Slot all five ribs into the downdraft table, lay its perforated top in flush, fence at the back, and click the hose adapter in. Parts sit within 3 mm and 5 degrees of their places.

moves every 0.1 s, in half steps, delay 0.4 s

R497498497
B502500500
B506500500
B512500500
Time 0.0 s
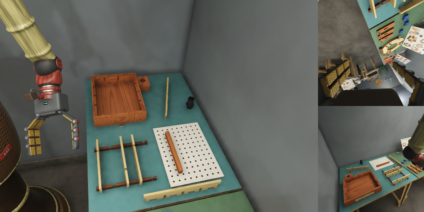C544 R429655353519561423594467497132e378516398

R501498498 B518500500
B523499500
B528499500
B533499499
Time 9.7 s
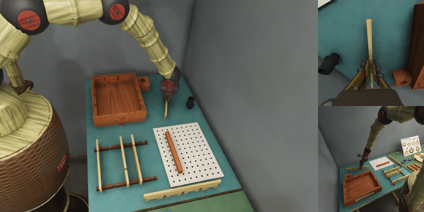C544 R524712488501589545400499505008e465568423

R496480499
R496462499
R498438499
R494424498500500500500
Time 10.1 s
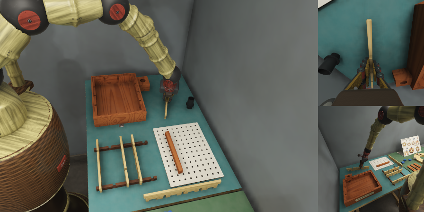C544 R524712488501589545400499505008e465568423

R483406496
R461402494500498500500
R428422491501492498500
R401448489503486497500
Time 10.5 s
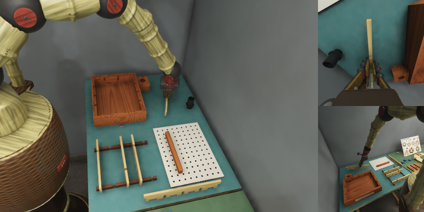C544 R523701488502589545400499505008e462559422

R385472487501482496500
R382482487502482494500
R380492486504480495500
R379498485504480495500
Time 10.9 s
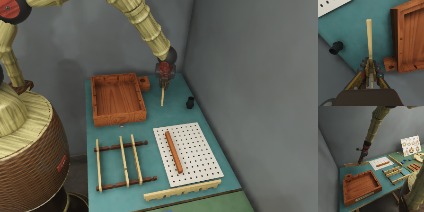C544 R508686486501589547400502499008e452544419

R387500484503482497500
R393506486503484497500
R409512489503486497500
R421518490503488497500
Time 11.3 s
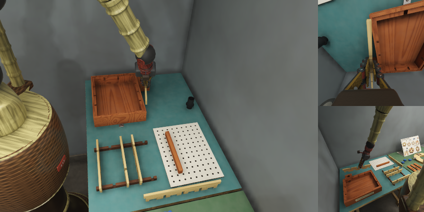C544 R484684483499588548401507486008e439536416

R445522492501492498500
R461524494502494501500
R480522497
R490516497
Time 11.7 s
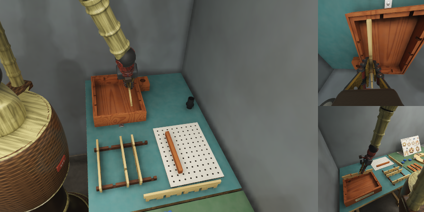C544 R469687481498587549403510478008e429536414

R495506496501500498500
hold
hold
hold
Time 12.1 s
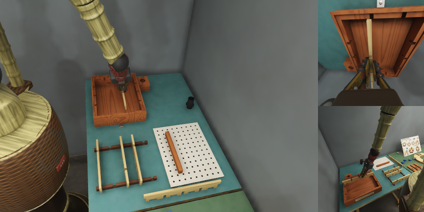C544 R464693480496587550403509476008e429539415

hold
hold
hold
hold
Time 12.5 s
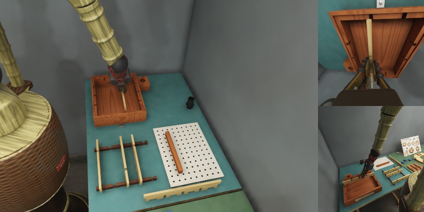C544 R463692480496586550403510476008e428540415

hold
R498500499
R499506502
R499510502500498500500
R498510499
R497508497
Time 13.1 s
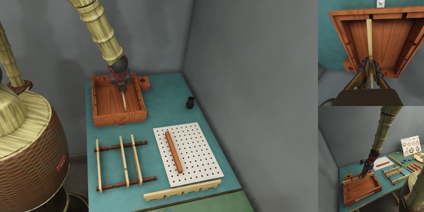C544 R463692480496586550403510476008e428540415

R497506497
R498504496
R500500490
R500500487
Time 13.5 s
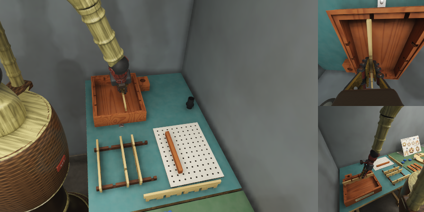C544 R464695481496587550404510475008e430542416

R499500492498500499500
R495504496494500498500
R495508496
R495508496496502499500
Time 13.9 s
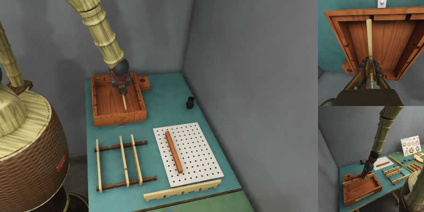C544 R464696480496587550404510475008e430543415

R497508497497502500500
R494510498
R494512498497500500500
R496510499
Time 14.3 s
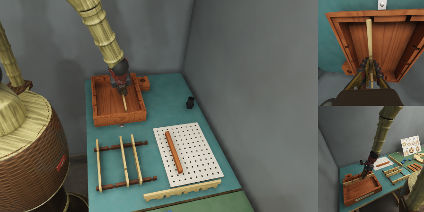C544 R464698480497588548404510475008e430543417

R498508499
R497508497
R498508499
R497508497
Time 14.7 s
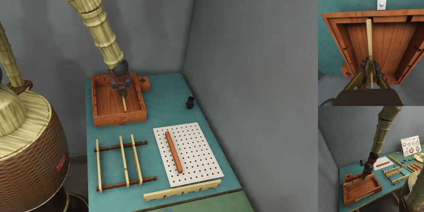C544 R464701480497589546404509475008e431545418

R496508499
R494506498
R490502497
R485504496
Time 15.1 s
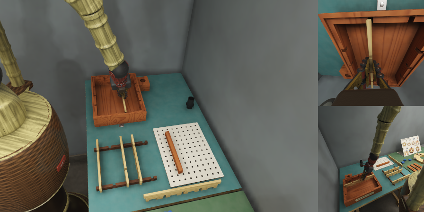C544 R464703480497589546404509475008e432547419

R488502496499500504500
R493502497498500509500
R495504496497500513500
R497508497497500513500
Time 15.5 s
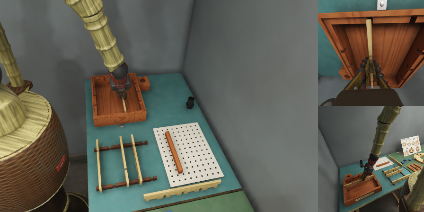C544 R463704480497589546404510475008e431548419

R497508497498500512500
R497510497
R495510496
R495508496500500500500
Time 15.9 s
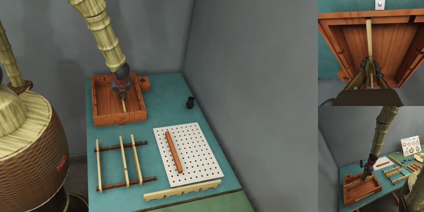C544 R463705480491589544403502475008e436548421

R497506497
R497504497
hold
hold
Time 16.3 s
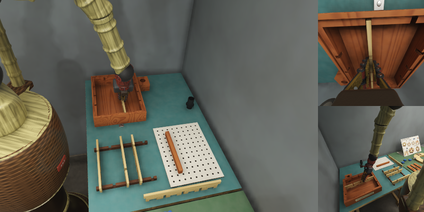C544 R463708480489589544403500475008e438550422

R497500497500500500522
R497498497
hold
hold
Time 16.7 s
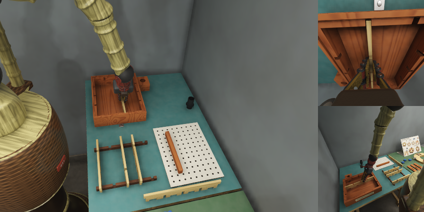C544 R463708480488589544403499475008e439551423

hold
hold
hold
hold
hold
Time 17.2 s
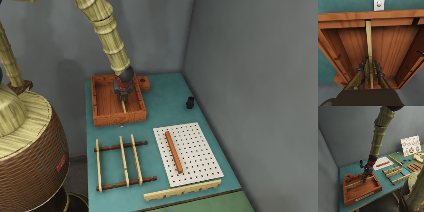C544 R463709480488589544403499475020e439551423

R497472497
R498446496
R500418484
R500410464
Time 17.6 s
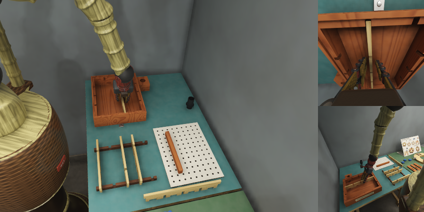C544 R463709480488589544403499475030e439551423

R505426433
R511454404497498500500
R512478386
R514488383
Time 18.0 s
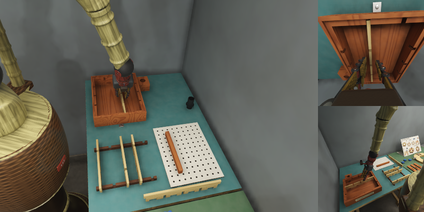C544 R464695477489589544403500475030e435539417

R511496381497500500500
R511498381
R511500381
R511500378496500499500
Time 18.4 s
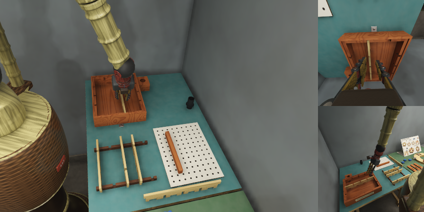C544 R467689453488589544403500475030e435532404

R511500378
R512498379
R511500381496500502500
R513500382
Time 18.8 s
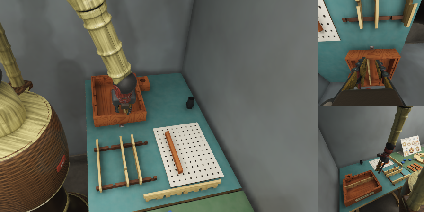C544 R470689432489589543403500475030e438531391

R512504386496500499500
R511508394
R507514408
R506518423
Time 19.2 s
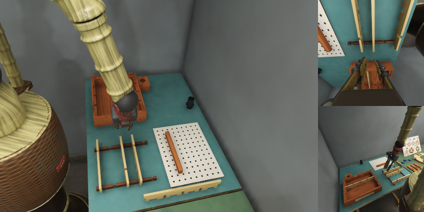C544 R474689409489590543403499476030e440530377

R504524441
R503526458
R499522479497500500500
R500514490
